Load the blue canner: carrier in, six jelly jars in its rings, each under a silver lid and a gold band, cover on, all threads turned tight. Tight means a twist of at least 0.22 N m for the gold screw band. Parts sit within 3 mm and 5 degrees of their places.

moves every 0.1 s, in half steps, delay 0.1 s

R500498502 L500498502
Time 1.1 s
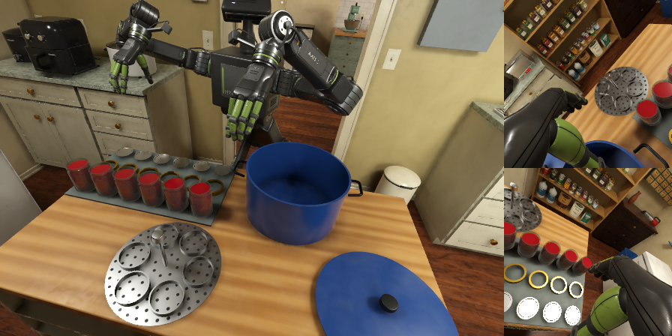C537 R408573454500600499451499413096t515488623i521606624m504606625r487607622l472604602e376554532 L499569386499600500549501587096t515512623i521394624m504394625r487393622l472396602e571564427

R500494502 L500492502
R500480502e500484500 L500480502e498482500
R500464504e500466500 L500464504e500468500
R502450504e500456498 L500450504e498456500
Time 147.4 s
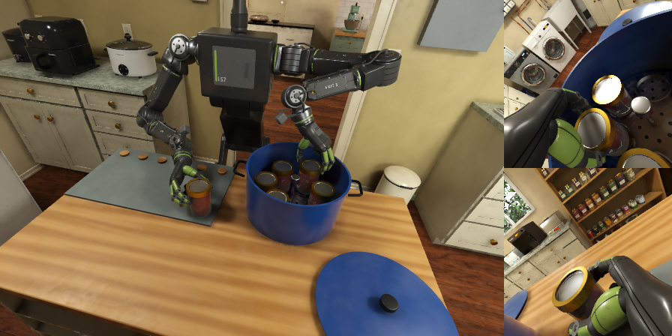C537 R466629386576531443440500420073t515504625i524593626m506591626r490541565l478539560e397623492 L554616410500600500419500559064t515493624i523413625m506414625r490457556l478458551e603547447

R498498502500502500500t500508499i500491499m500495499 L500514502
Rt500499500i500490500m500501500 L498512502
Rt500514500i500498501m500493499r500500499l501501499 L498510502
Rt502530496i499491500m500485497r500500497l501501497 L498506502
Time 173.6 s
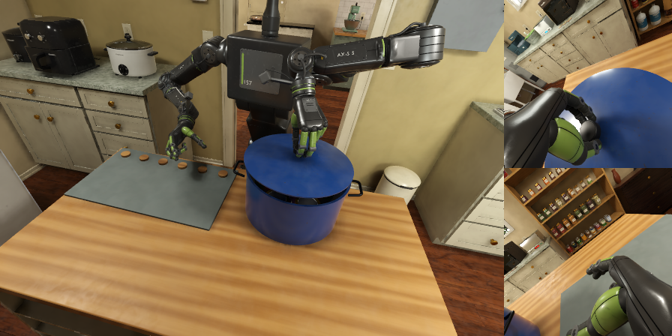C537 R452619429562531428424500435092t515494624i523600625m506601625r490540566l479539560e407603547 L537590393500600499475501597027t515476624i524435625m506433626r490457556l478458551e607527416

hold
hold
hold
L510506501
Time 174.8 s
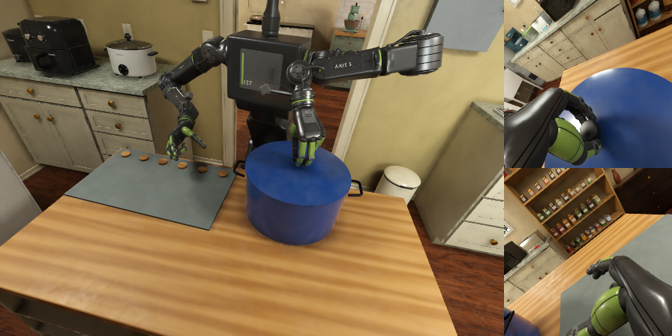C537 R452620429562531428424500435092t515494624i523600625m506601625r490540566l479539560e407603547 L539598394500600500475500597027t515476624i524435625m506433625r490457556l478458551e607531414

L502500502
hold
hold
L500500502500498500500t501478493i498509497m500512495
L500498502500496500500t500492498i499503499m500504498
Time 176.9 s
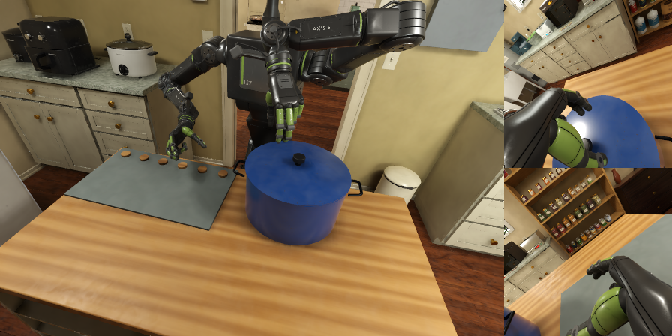C537 R453619429562531428424500435092t515494624i523600625m506601625r490540566l479539560e407603547 L520576393500600500473500596070t515496625i524411625m506410625r490460566l478461560e589517414

hold
L504498502
hold
hold
hold
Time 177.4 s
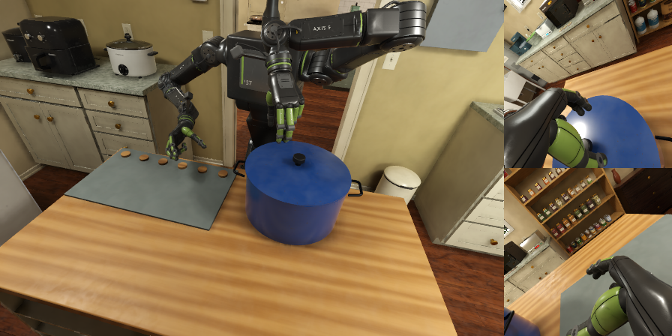C537 R452619429562531428424500435092t515494624i523600625m506601625r490540566l479539560e407603547 L520576393500600500473500596070t515496625i524411625m506410625r490460566l478461560e590517414

hold
hold
hold
hold
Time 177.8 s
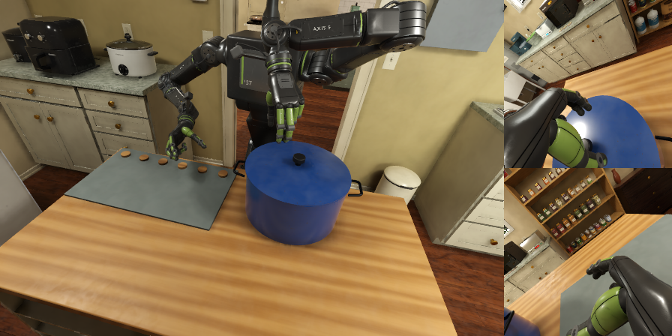C537 R452619429562531428424500435092t515494624i523600625m506601625r490540566l479539560e407603547 L520576393500600500473500596070t515496625i524411625m506410625r490460566l478461560e590517414

hold
hold
hold
hold
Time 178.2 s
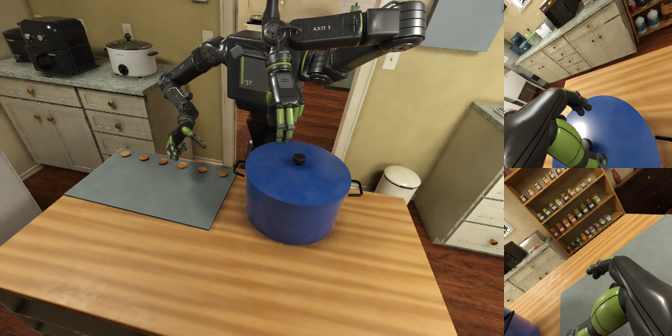C537 R452619429562531428424500435092t515494624i523600625m506601625r490540566l479539560e407603547 L520576393500600500473500596070t515496625i524411625m506410625r490460566l478461560e590517414

done
